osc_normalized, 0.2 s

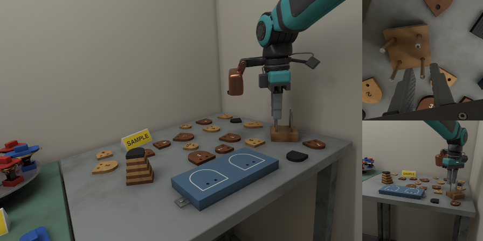R 664 17 81, 0 0 -100, -94 33 0, 22. Camera 93 328 263, 96 -7 -28, -10 -99 -11

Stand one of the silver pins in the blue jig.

[-0.002, 0.000, -0.006, 0.000, 0.000, 0.000, 0.60]
